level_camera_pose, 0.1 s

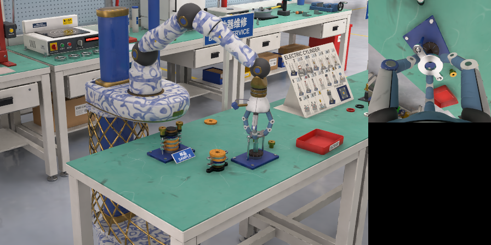R 278 736 1857, 0 100 0, 29 0 96, 48, tips 0 -30 146, 28 16 146, -30 17 146. Base. Camera 848, 0 35 94, 100 -1 0
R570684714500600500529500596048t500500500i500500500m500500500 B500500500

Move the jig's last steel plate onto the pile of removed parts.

R568678713500600500529500596034t500516494i481490492m520488492
